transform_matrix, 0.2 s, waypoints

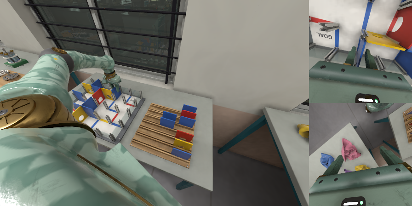R 403 -412 460, 0 0 -100, 0 100 0, 110. L 401 663 76, 0 0 -100, -35 94 0, 28. Base. Head 41 48. Camera 131 52 591, 51 44 -74, 65 -76 0
right matrix: -1.000 0.001 -0.004 0.403 0.001 1.000 0.001 -0.412 0.004 0.001 -1.000 0.460; gripper: 0.110
left matrix: -0.937 -0.348 -0.005 0.401 -0.348 0.937 -0.002 0.663 0.005 0.000 -1.000 0.076; gripper: 0.028
base: 0.000 0.000 0.000
head: 0.708 0.831

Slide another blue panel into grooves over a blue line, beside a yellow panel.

right matrix: -1.000 0.001 -0.003 0.403 0.001 1.000 0.001 -0.412 0.003 0.001 -1.000 0.461
left matrix: -0.937 -0.349 -0.003 0.402 -0.349 0.937 -0.002 0.663 0.004 -0.001 -1.000 0.075; gripper: 0.033
